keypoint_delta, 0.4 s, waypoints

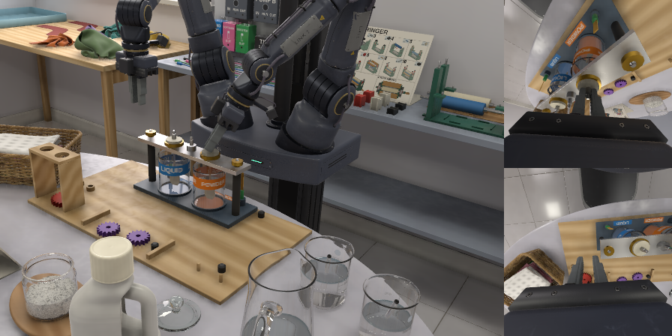R -284 413 1349, 0 100 0, 81 0 -59, 17. L -80 471 1187, -49 87 -4, 6 -1 -100, 9. Base. Camera 1385, 2 41 91, 100 -5 0

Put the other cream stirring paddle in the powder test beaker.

R500500500 L499501500501499486500499516 B500500500
